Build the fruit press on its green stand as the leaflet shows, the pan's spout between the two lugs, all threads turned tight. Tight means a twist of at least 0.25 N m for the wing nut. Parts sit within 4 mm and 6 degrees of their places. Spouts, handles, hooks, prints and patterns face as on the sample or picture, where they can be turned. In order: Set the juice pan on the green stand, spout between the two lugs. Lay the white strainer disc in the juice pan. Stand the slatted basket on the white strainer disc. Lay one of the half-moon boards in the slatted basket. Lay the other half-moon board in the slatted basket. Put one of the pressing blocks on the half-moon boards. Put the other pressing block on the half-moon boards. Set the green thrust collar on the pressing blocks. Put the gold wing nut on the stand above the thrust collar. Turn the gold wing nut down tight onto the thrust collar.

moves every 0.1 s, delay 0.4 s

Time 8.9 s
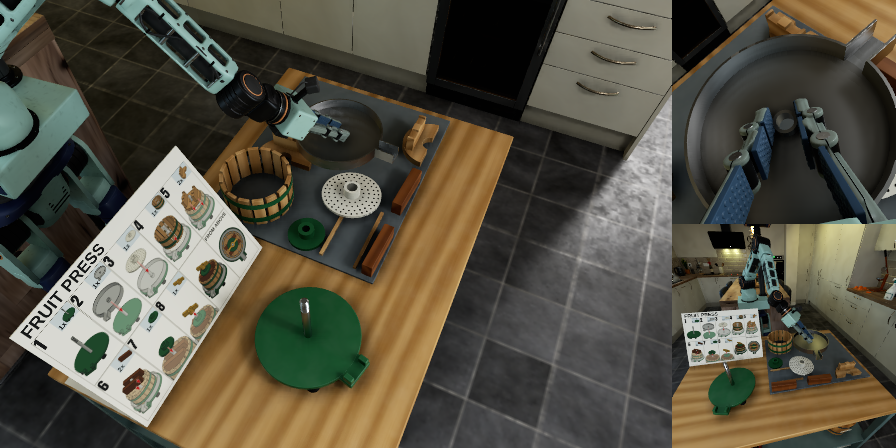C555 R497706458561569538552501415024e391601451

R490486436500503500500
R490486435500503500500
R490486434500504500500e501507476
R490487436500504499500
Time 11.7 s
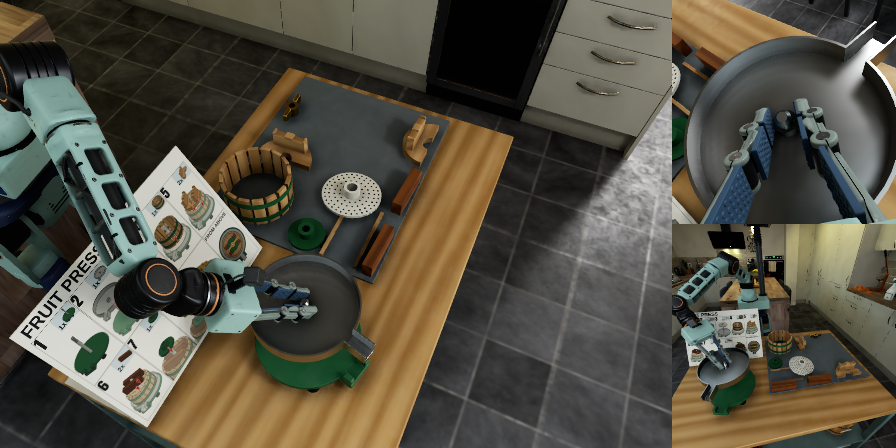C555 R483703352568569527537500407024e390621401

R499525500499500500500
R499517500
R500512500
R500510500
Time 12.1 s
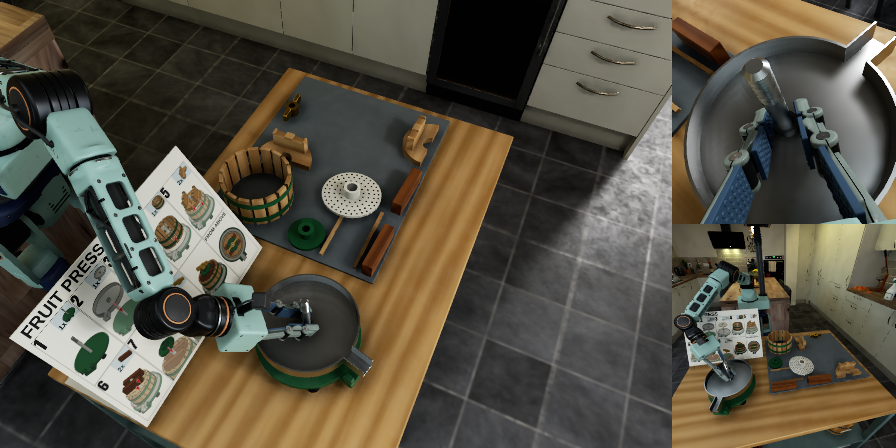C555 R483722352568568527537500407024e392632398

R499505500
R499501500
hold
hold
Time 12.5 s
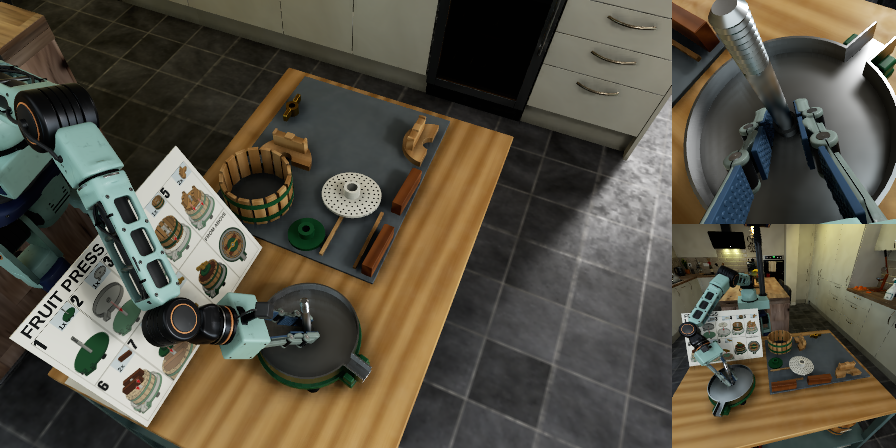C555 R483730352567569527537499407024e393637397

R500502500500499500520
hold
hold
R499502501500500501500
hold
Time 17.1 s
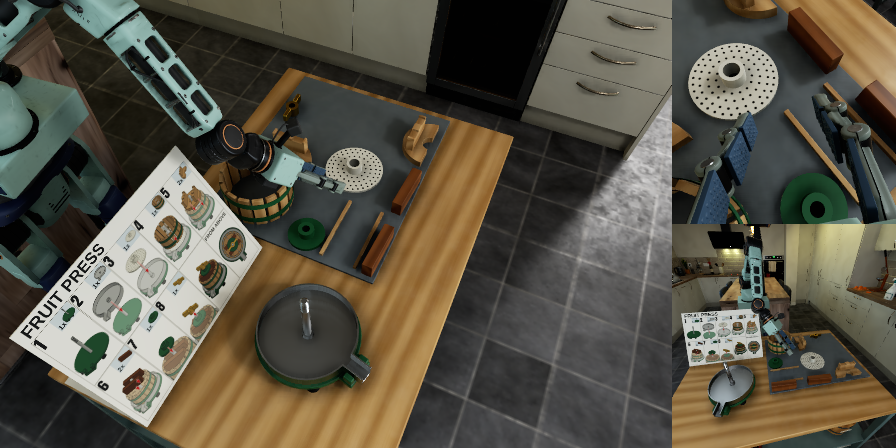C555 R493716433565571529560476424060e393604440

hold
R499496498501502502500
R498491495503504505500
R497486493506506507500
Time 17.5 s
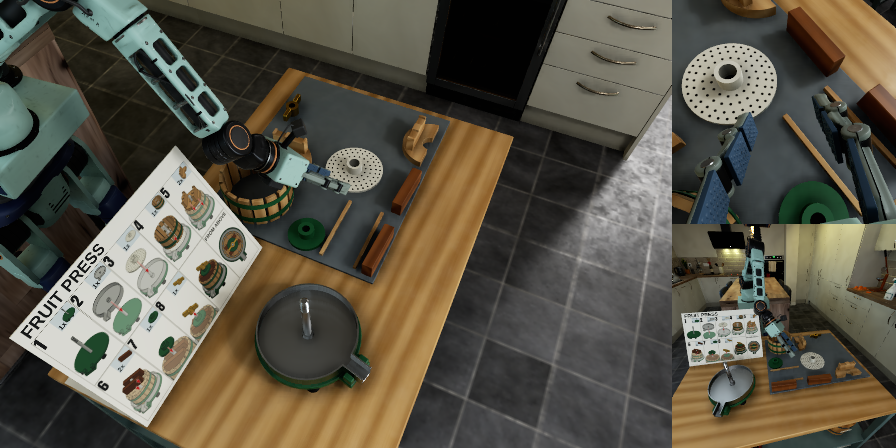C555 R495718434565570529560475424060e395606441

R498485492507507508500
R502490495507507508500
R507499498506507507500
R510508502505505504500
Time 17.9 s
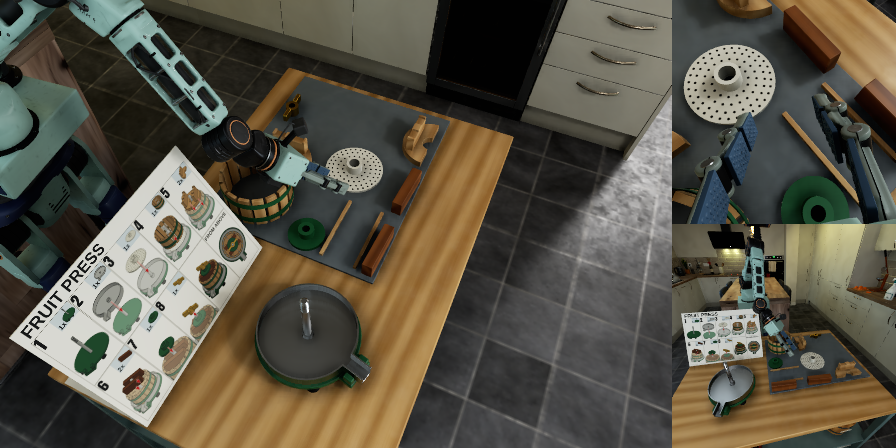C555 R495716433563572528559479422060e394605441

R510511504502502502500
R506508503501501501500
hold
hold
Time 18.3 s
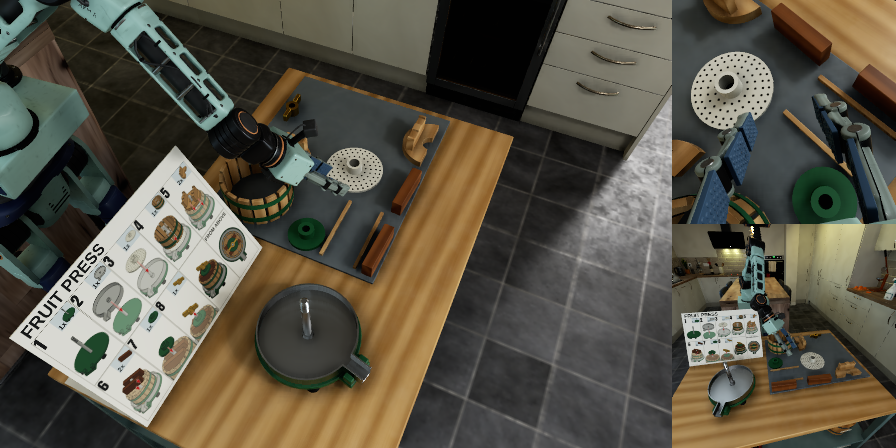C555 R495713431558576530552494415060e394605442

hold
R501495500499500502500
R503489500498500506500
R505484501497500510500
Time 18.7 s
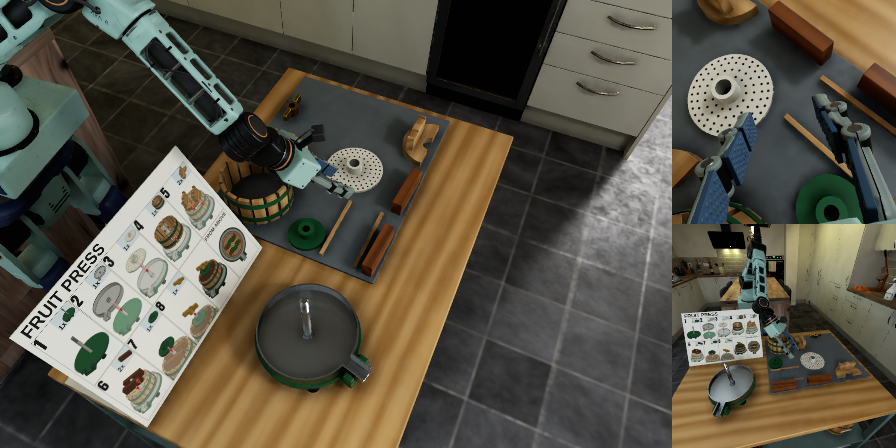C555 R498716432557577530550497414060e397608443

R506483501496500512500
R509491502495500512500
R510502504496500511500
R510511505497500507500
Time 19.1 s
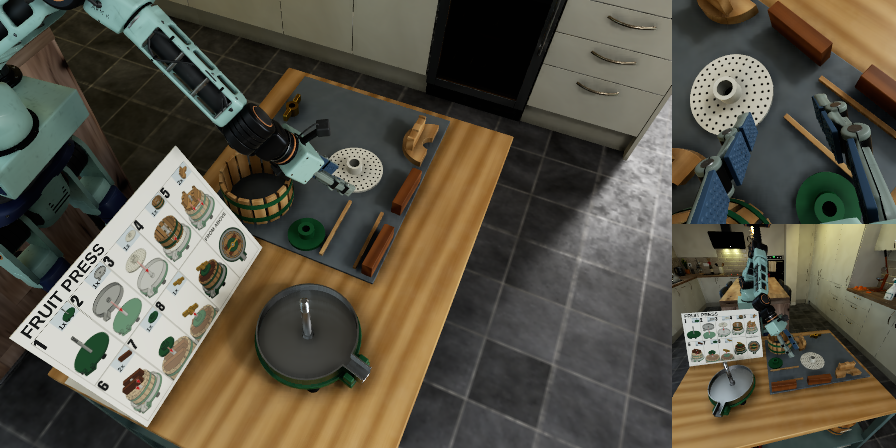C555 R499713432554579529550498414060e397608445

R508514504499500503500
R504509502
hold
hold
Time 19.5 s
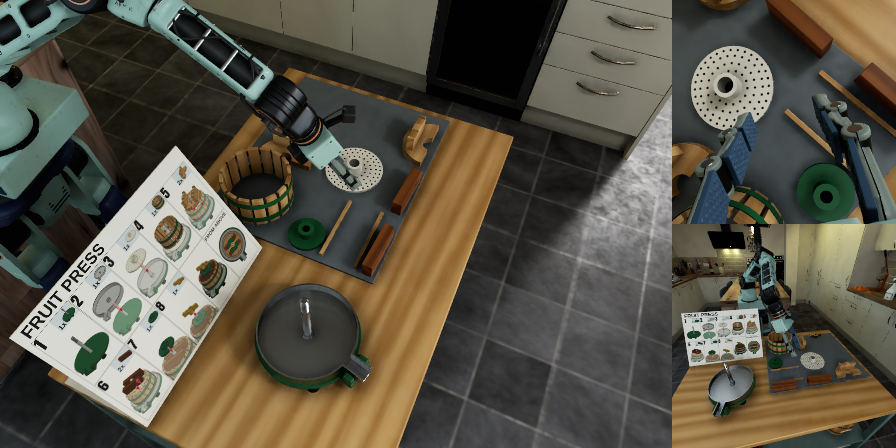C555 R503710433537590524551502414060e401615450

hold
R500492500499502503500
R501484500498503506500
R504484502499504508500
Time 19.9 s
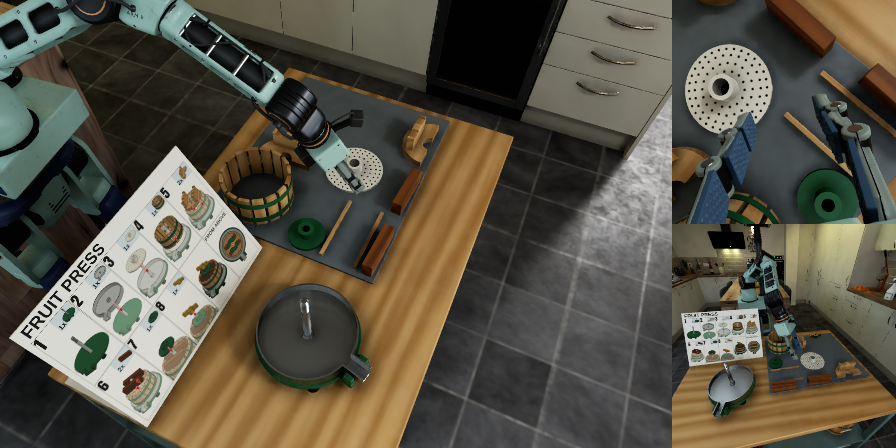C555 R504714434536590524551503414060e404620451

R506492503499504509500
R507506503499503507500
R506515503499502504500
R503512502
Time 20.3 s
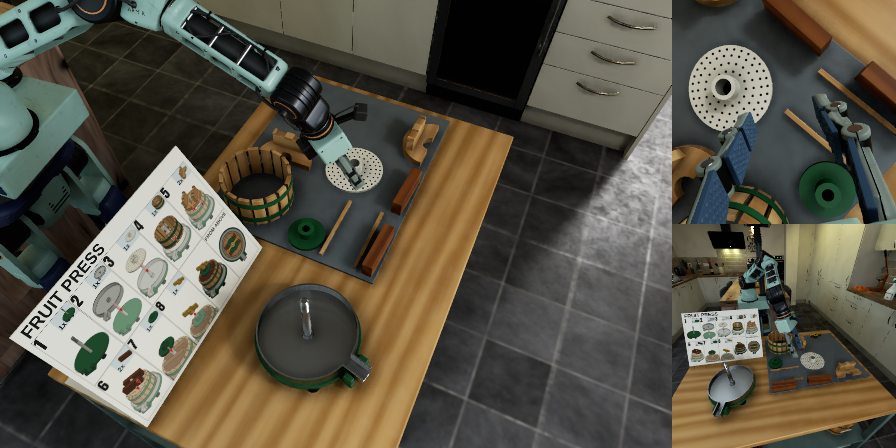C555 R504709434531593521548504412060e404620451

hold
hold
hold
hold
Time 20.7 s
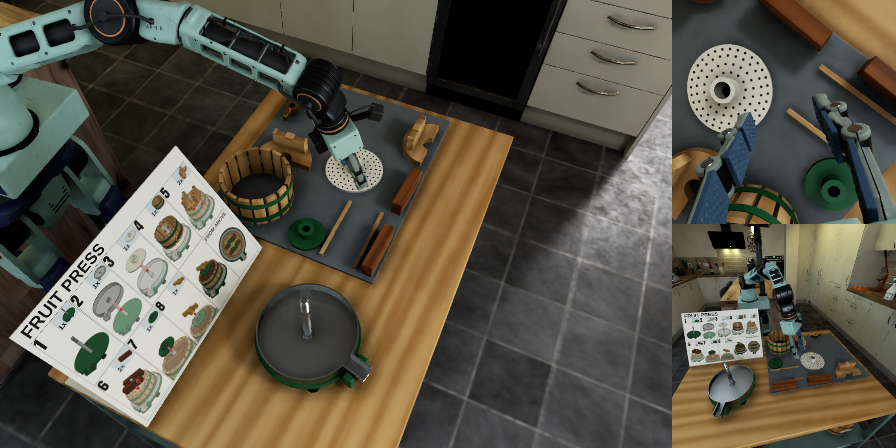C555 R507712435523595519544507410060e408630449

R498501503502498497500
R494503506503497493500
R489505511504495489500
R485507515506493486500
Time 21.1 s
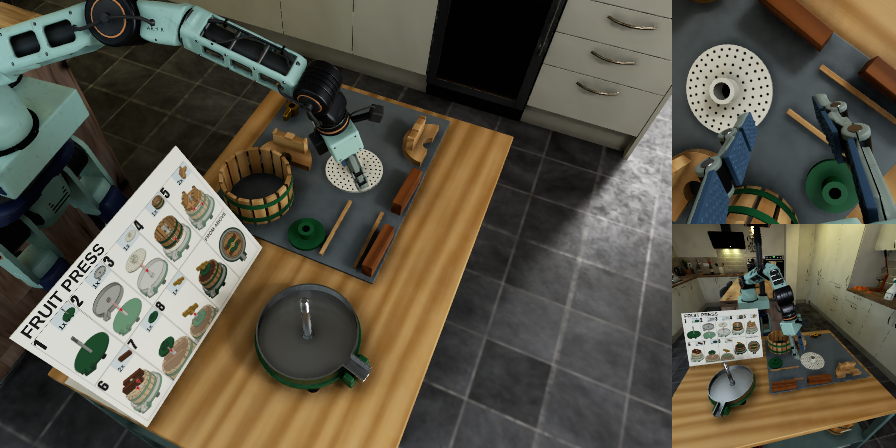C555 R507712435524595519544507410060e408631449

R481511520508491483500
R479516524510489480500e485473479
R486519525510488482500
R495521523509490485500
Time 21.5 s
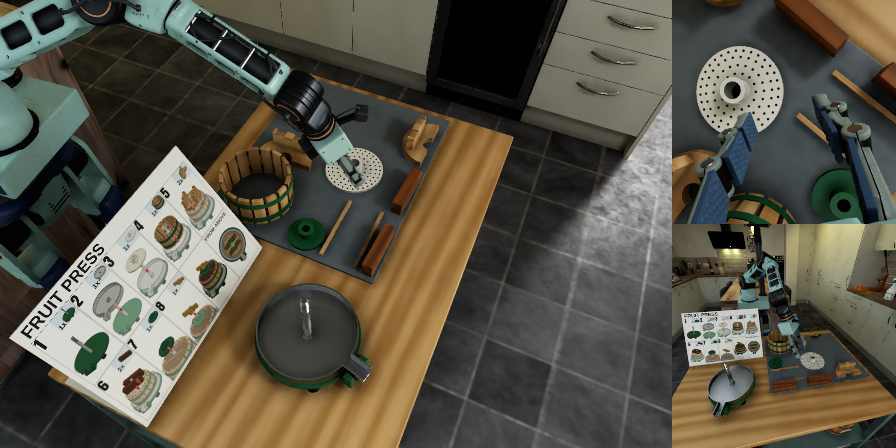C555 R504714439534590526550506414060e404622452

R503519518506494490500
R505515512503497496500
R504508506
hold
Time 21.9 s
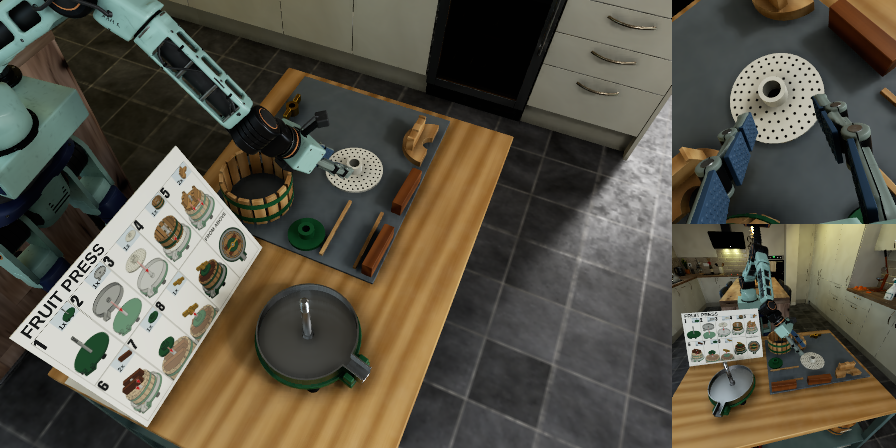C555 R497720449552573544563501423060e399611444

hold
hold
R506506505
R512512510
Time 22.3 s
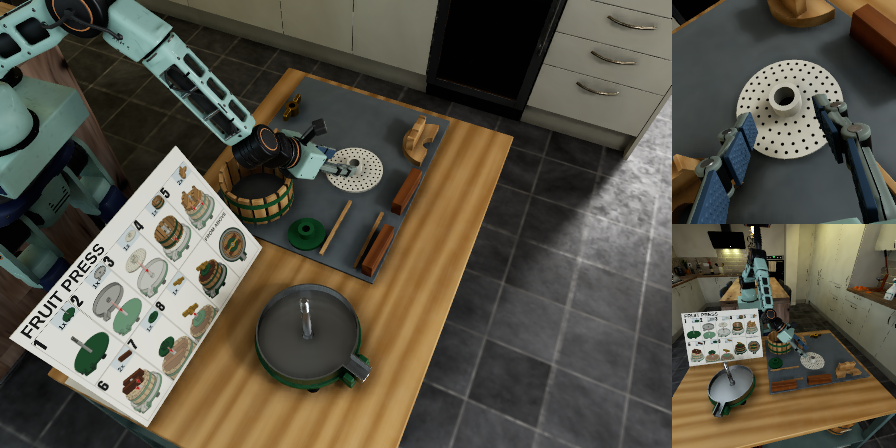C555 R499725454555568549566501425060e401616439

R515518513
R516519513
R513516511
R509511508
R504506504
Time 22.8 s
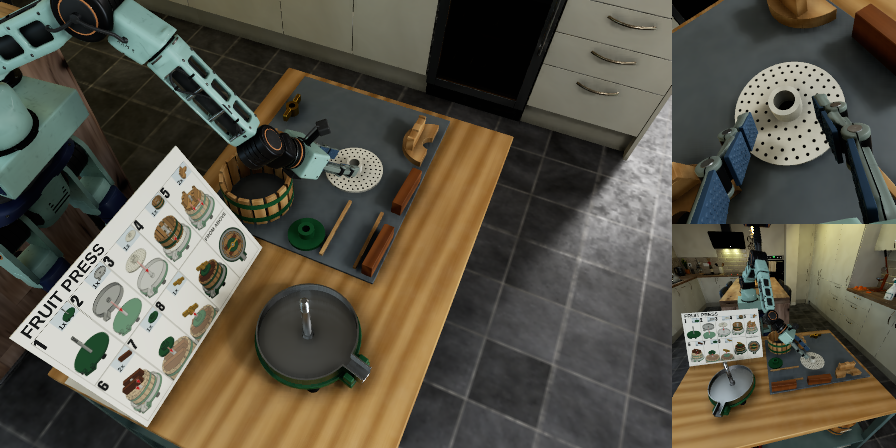C555 R502728456554568549566501425060e403619440

hold
hold
R500500500500500499460
R500500500500500500460
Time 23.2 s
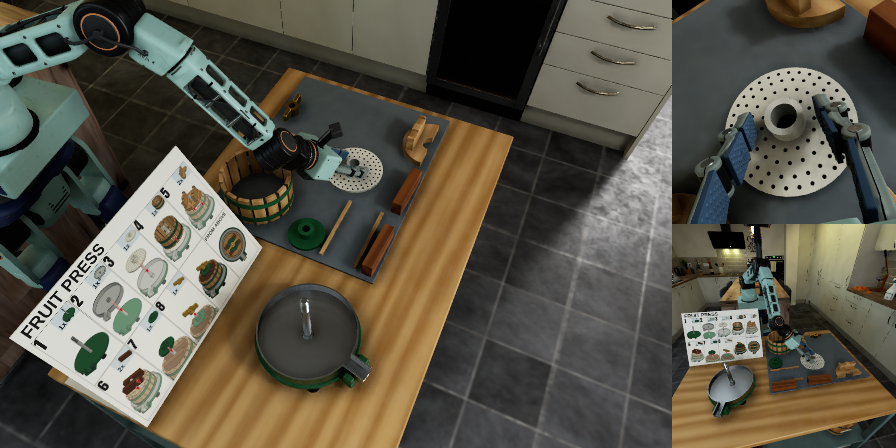C555 R507734460554568549566501425060e407627442

R500500500500500500460
hold
hold
R499500500500500500460
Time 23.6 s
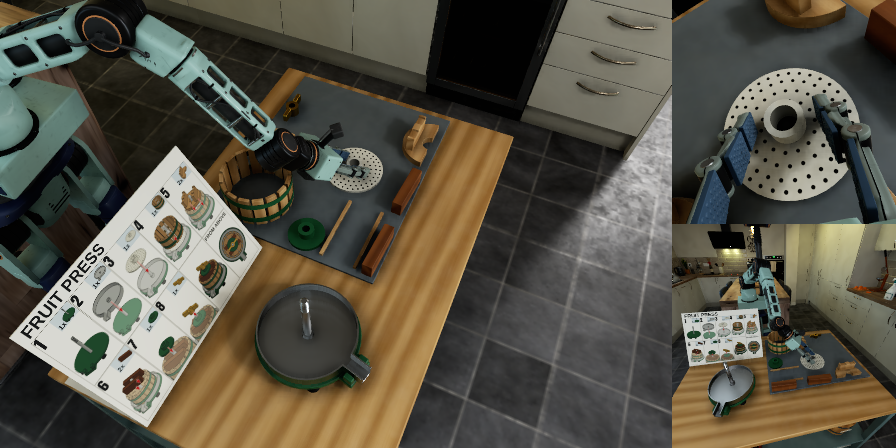C555 R507735461555568549566500425060e407628442

R499500500500500500460
R500500500500500500463
hold
hold
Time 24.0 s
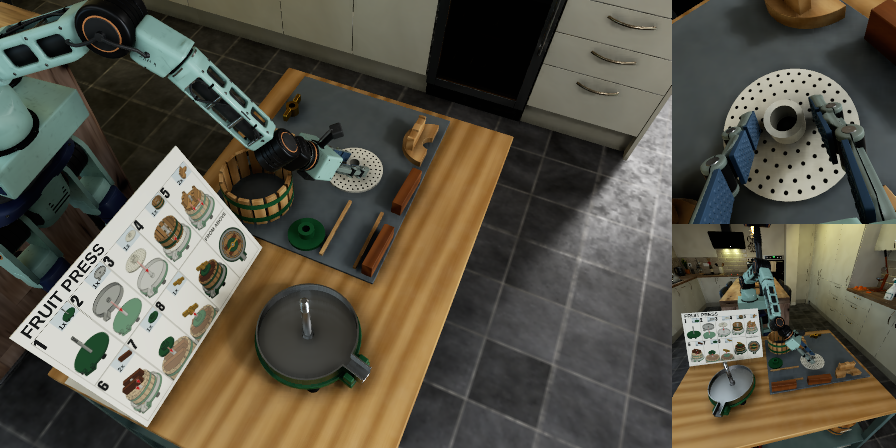C555 R508735461555568549566500425047e407628442

R500492498
R499483494
R497473486500502500500
R495467477500504500500
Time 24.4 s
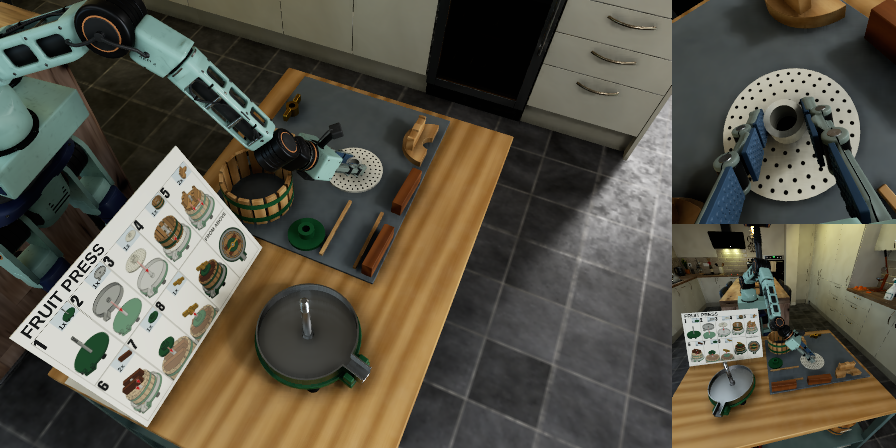C555 R507735461555568549566500425037e407627442

R492462464500506500500e485471495
R490460455500508500500
R489461449500510500500
R488464448500510501500
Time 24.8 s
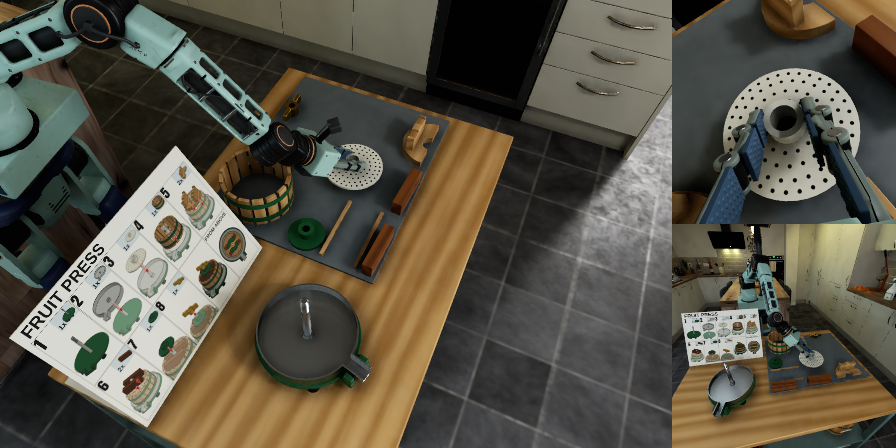C555 R506727457556568547564500423037e405623441

R488467446500509500500
R488470445500509500500
R487472443500510500500
R487474442500510500500e489489489
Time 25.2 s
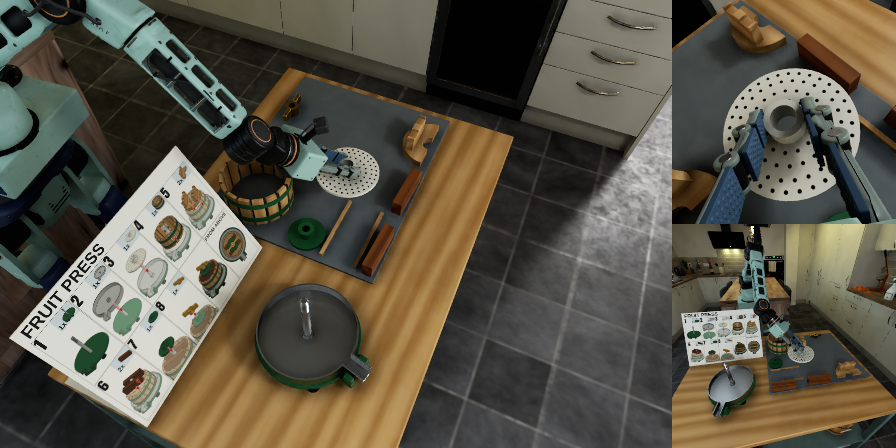C555 R502710437562568540554500416037e397610438

R488476442500509500500
R488479442500509500500
R487481440500510500500
R486484441500510500500
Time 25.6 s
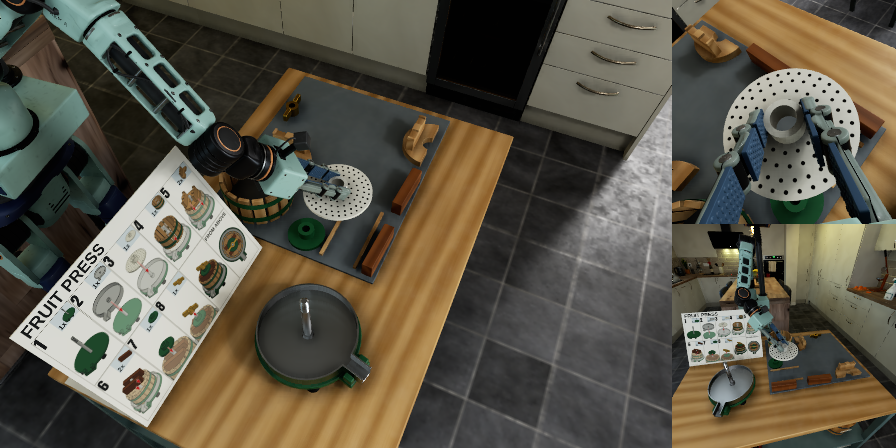C555 R496697413567568531542500409037e390601432

R486487440500509500500
R486491440500509500500
R487497442499509500500e500510481
R488502450499507499500e502512483
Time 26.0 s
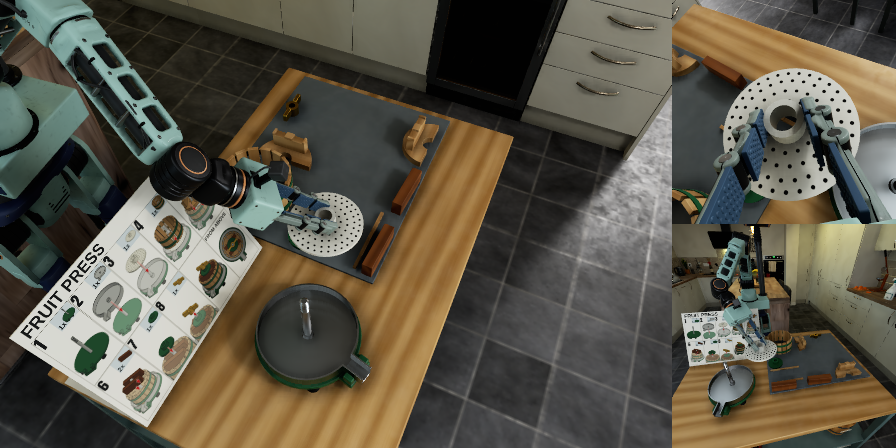C555 R491689390570568522530501405037e386599426

R492508464500505499500
R495511478
R498508491
hold
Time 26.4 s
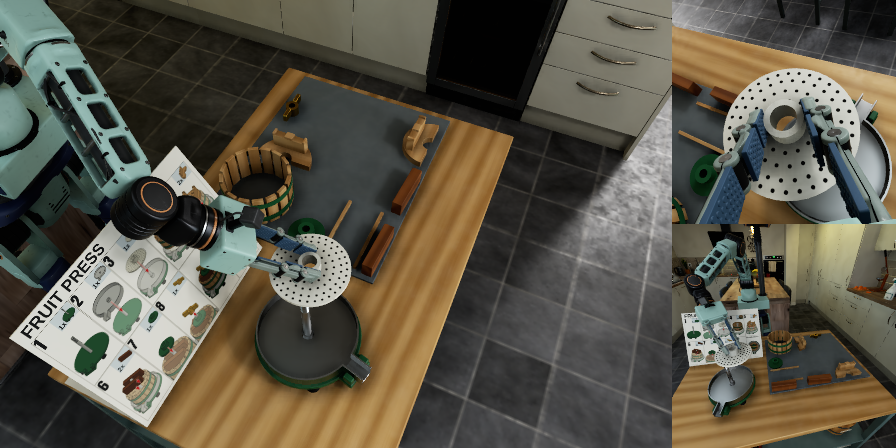C555 R485686361572569512516500401037e384602417

hold
hold
R500508500
R500516501499500501500
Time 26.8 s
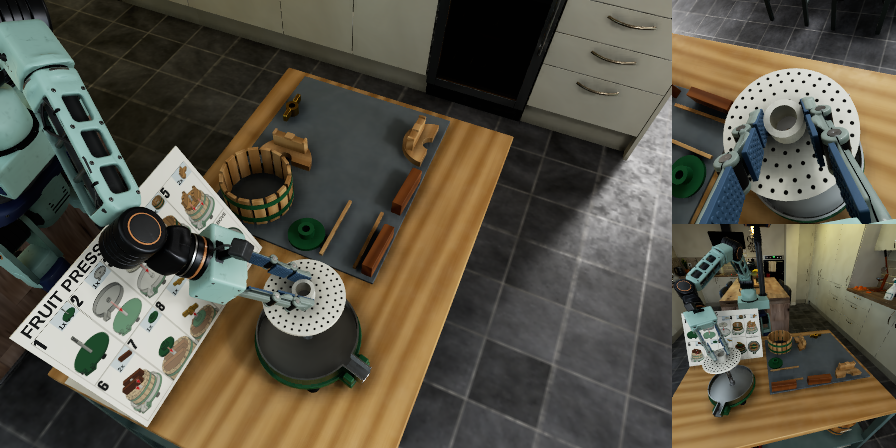C555 R483689353573568510513501401037e385606411

R500523501
R500527501500500500500
R499536500
R499543499
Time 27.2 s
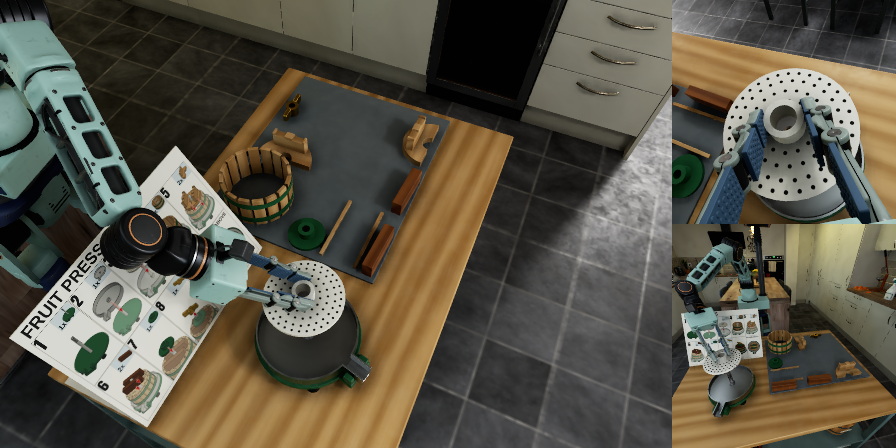C555 R483691353573568509513500401037e386606411

R500547500
R500544500e510524491
R499533500
R499524501
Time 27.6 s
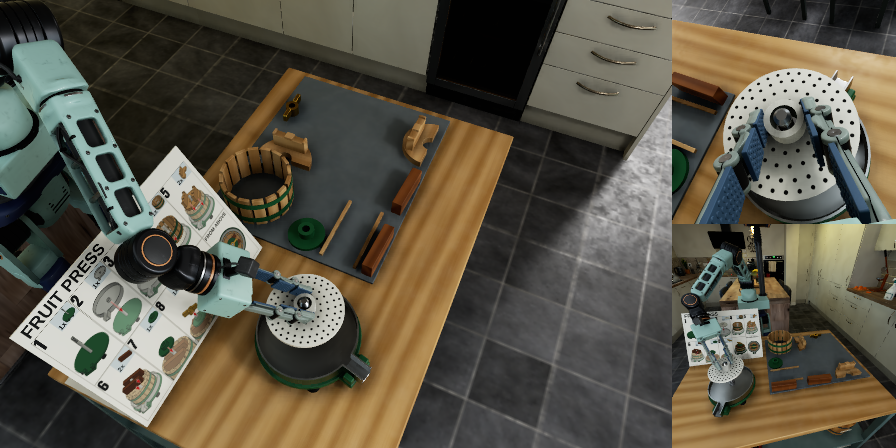C555 R483705353572569509513500401037e388611409

R500512500
hold
hold
hold
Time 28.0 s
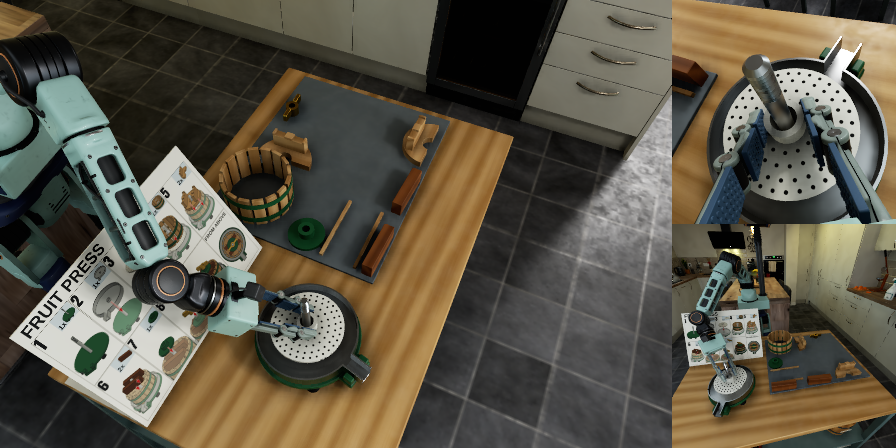C555 R483721353572568509512500401037e391621404

hold
hold
R499502500
R499504500
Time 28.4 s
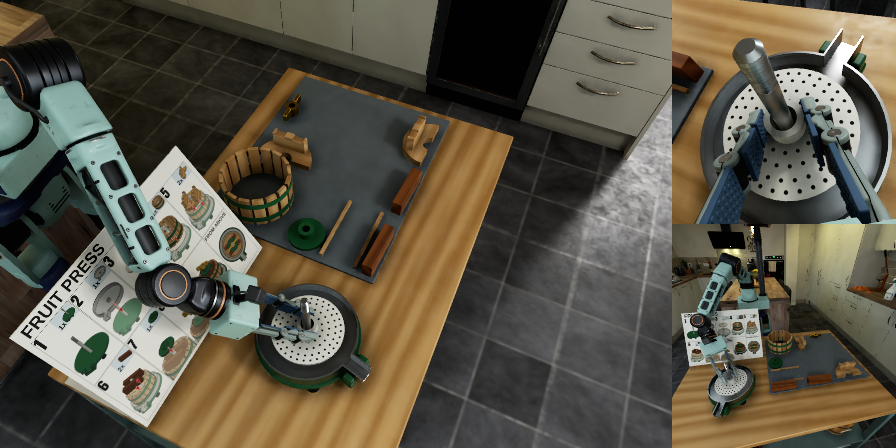C555 R483724353572568509512500401037e392623404

R499506500501500499500
R500506500
R500505500500500500500
R500505500
R499506500
R499506500
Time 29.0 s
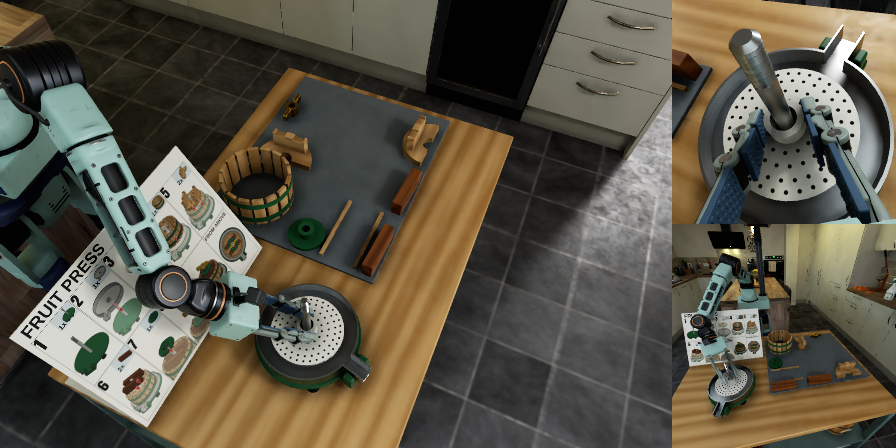C555 R482726353573568509512500401037e392624403

R500504500
hold
hold
R500501500500500500521
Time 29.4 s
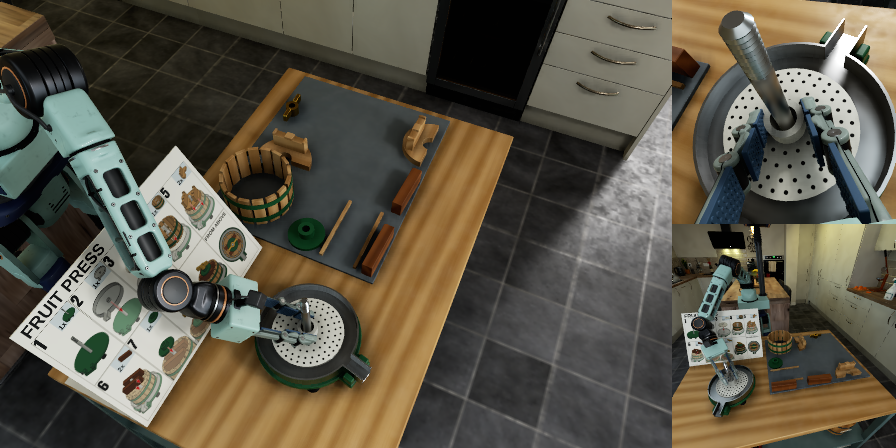C555 R483728353573568509512500401037e392625402

hold
hold
R500500500
hold
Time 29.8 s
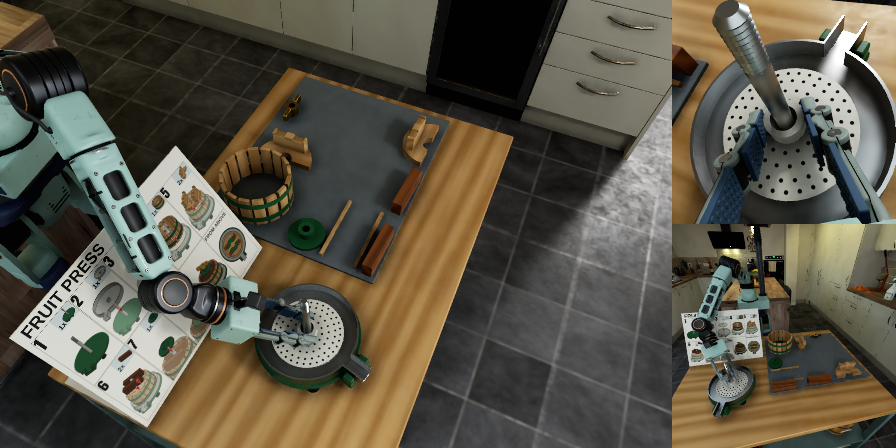C555 R482729353573568509512501401037e392626402

hold
R495493499
R490485499
R483476500
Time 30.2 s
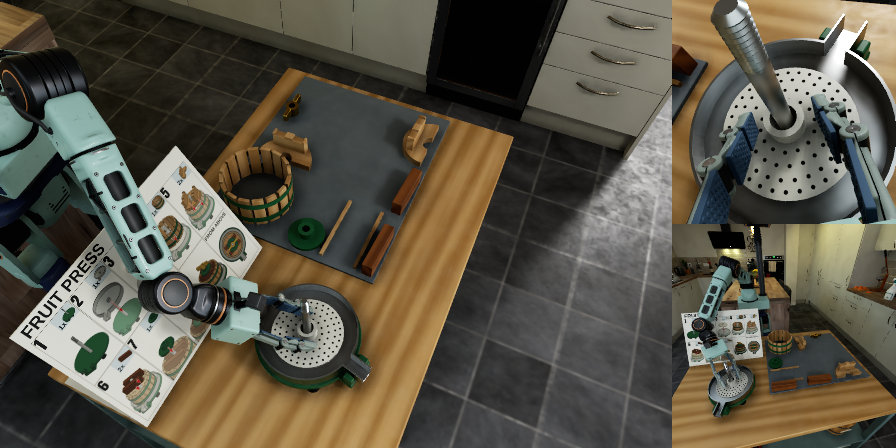C555 R482729353573568509512501401058e392626402

R479472504500499500476
R478473519500493500500
R478476536501487500500e489474512
R480481552501481499500e491478513
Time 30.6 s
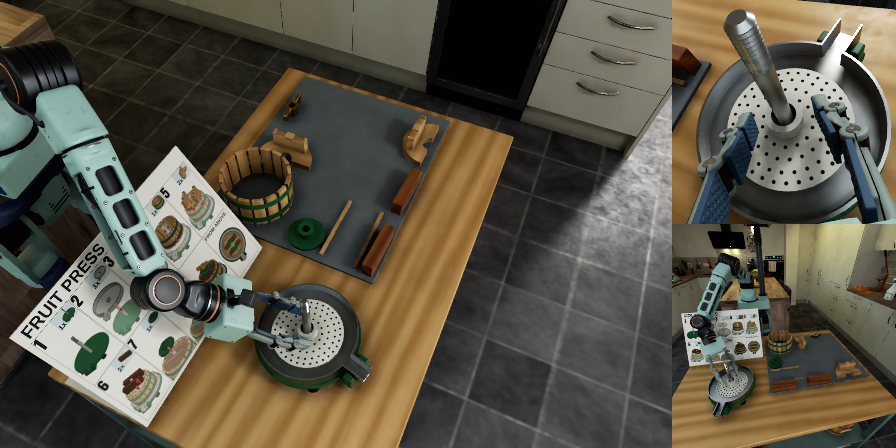C555 R479725353573568509512500401058e391623402

R481486561501477499500e492482512
R483490565502475499500e495486511
R485492567502474499500
R487495566502474499500
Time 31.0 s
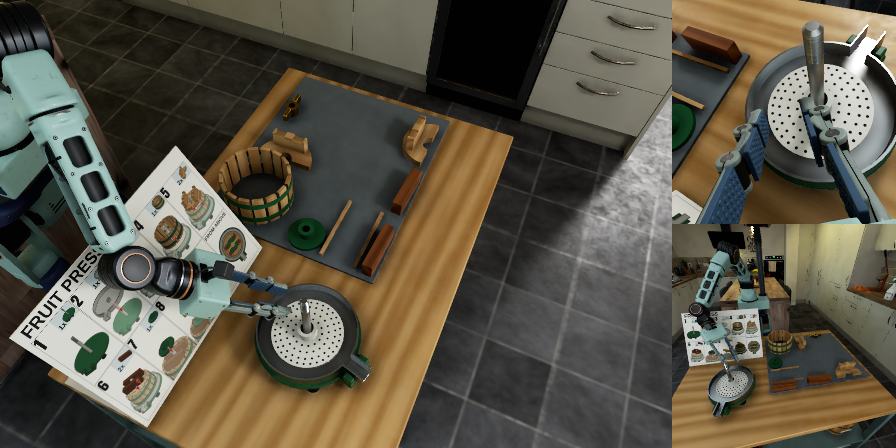C555 R470714363572567518524500403034e385610406

R488497567502474499500
R492502562502477499500
R497506555502481499500
R502510542502487500500
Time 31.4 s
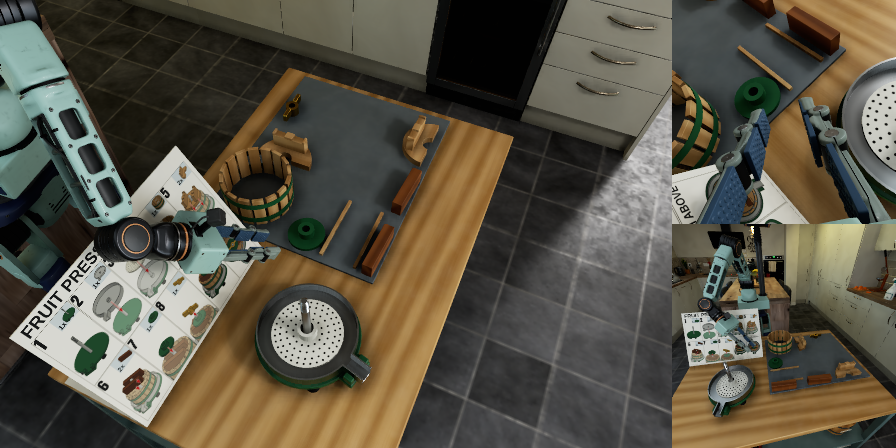C555 R463709391562565543557500418034e383603412

R505510526501494500500
R504507512
hold
hold
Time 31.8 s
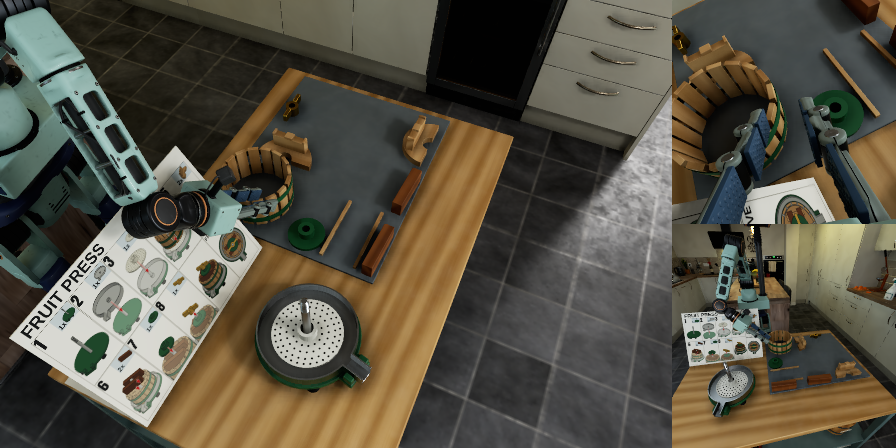C555 R460710416547563561579500439034e384602416

hold
R504506506
R509513512e509508506
R513518517
R514518518
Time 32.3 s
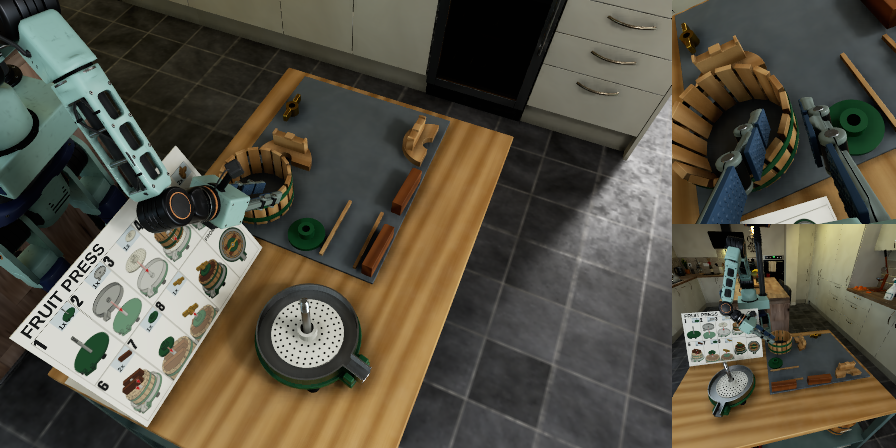C555 R461713421546563563581500441034e386604418

R511515515
R507511510
R504505505
hold
